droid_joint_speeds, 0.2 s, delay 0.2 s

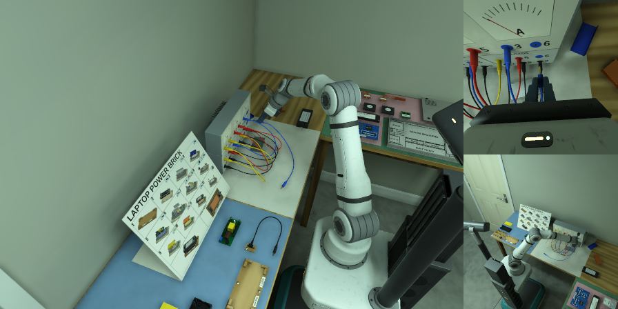R joints 53 30 91 34 45 -72, 517 -458 104, 50 -1 -87, -3 -100 0, 10. Torso joints 411. Base. Camera 225 673 965, 27 -68 -68, -94 -35 -1

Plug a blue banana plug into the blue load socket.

[-0.04, 0.07, -0.07, -0.01, -0.02, 0.04, 1.00, 0.000, 0.000, 0.000, 0.00]
